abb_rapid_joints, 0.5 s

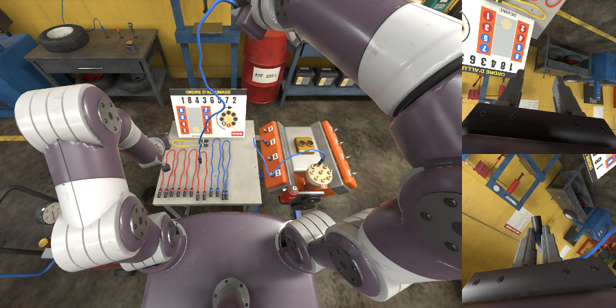R joints -22 -12 6 94 -3 22 -49, 494 -20 1590, 88 33 -34, -47 49 -74, 15. L joints 13 -1 41 125 5 -38 -4, 454 295 1176, 76 24 -60, -28 96 3, 50. Torso joints 880. Base. Head 0 57. Camera 11 1 1743, 54 0 -84, 0 -100 0
T_ROB_R: MoveAbsJ [-21.7,-12.1,6.2,93.7,-2.6,21.8,-48.6], vmax, fine, tool0;
T_ROB_R: g_MoveTo 14.5;
T_ROB_L: MoveAbsJ [13.3,-1.3,40.9,125.2,5.3,-38.0,-4.0], vmax, fine, tool0;
T_ROB_L: g_MoveTo 49.9;
Set_torso [880.2];
Set_base [0.0,0.0,0.0];
Set_head [0.1,57.3];

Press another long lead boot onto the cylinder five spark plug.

T_ROB_R: MoveAbsJ [-21.6,-12.1,6.2,93.7,-2.2,21.8,-48.9], vmax, fine, tool0;
T_ROB_R: g_MoveTo 0.2;
T_ROB_L: MoveAbsJ [-1.1,7.5,50.4,123.1,8.3,-48.3,-5.4], vmax, fine, tool0;
Set_base [0.0,-0.1,0.0];
